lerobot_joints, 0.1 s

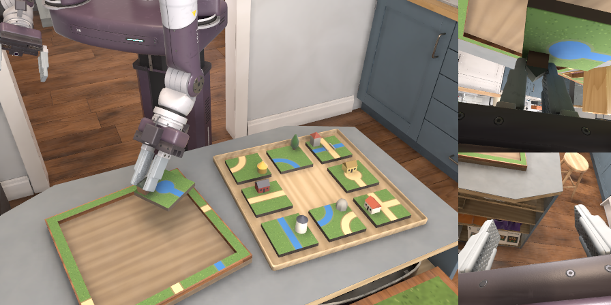R joints 55 16 58 131 -77 -63 122, 288 -177 210, 70 51 -50, 71 -56 43, 94. L joints 20 29 51 103 -30 -45 -2, 454 246 118, 67 -14 -73, 20 98 0, 23. Torso joints 836. Base. Camera 993 633 688, -74 -28 -61, -35 94 0
{"right_j1.pos": 55.3, "right_j2.pos": 15.9, "right_j3.pos": 58.0, "right_j4.pos": 130.9, "right_j5.pos": -77.3, "right_j6.pos": -62.7, "right_j7.pos": 121.7, "right_grip.pos": 100, "left_j1.pos": 19.9, "left_j2.pos": 28.5, "left_j3.pos": 50.9, "left_j4.pos": 103.4, "left_j5.pos": -30.1, "left_j6.pos": -45.5, "left_j7.pos": -1.9, "left_grip.pos": 24, "t1.pos": 835.8, "forward.pos": 0.0, "left.pos": 0.0, "turn_left.pos": 0.0}

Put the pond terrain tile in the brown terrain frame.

{"right_j1.pos": 55.4, "right_j2.pos": 16.0, "right_j3.pos": 58.0, "right_j4.pos": 130.9, "right_j5.pos": -77.4, "right_j6.pos": -62.7, "right_j7.pos": 121.8, "right_grip.pos": 100, "left_j1.pos": 14.3, "left_j2.pos": 30.7, "left_j3.pos": 48.4, "left_j4.pos": 100.6, "left_j5.pos": -33.6, "left_j6.pos": -43.0, "left_j7.pos": 1.1, "left_grip.pos": 0, "t1.pos": 835.8, "forward.pos": 0.0, "left.pos": 0.0, "turn_left.pos": 0.0}
